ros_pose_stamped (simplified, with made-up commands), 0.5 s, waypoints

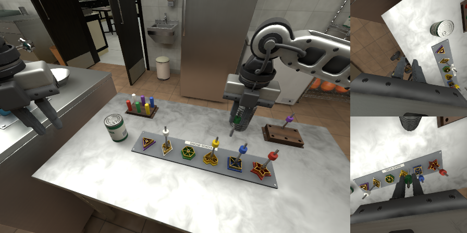R 423 -160 170, 0 -1 -100, -31 -95 0, 18. L 315 285 233, 0 0 -100, 59 -81 0, 20. Base. Head 3 43. Camera 123 4 451, 73 4 -68, 5 -100 0
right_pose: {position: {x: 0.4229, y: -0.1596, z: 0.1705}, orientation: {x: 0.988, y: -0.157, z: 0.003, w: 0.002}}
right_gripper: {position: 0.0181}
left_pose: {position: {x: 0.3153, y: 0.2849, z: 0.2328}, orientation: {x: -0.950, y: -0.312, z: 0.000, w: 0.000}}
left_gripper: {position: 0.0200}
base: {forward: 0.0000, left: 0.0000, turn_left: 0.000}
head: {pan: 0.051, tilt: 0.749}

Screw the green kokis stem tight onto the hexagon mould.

right_pose: {position: {x: 0.4058, y: -0.0487, z: 0.1595}, orientation: {x: 0.968, y: 0.249, z: 0.000, w: 0.002}}
right_gripper: {position: 0.0002}
left_pose: {position: {x: 0.3153, y: 0.2849, z: 0.2327}, orientation: {x: -0.950, y: -0.312, z: 0.000, w: 0.000}}
